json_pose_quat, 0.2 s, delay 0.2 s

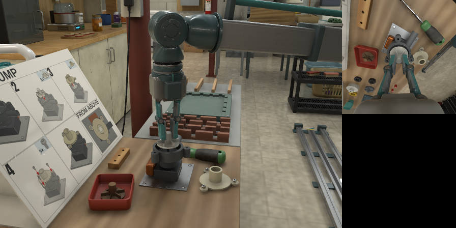R 827 383 114, 0 0 -100, -86 -50 0, 14. Base. Camera 678 1035 407, 20 -92 -35, -98 -21 0
{"arm": {"position": [0.827, 0.383, 0.114], "rotation": [0.000, 0.867, -0.498, 0.000], "gripper": 0.014}, "base": [0.000, 0.000, 0.000]}

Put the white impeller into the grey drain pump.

{"arm": {"position": [0.827, 0.383, 0.103], "rotation": [0.000, 0.868, -0.497, -0.001], "gripper": 0.000}}
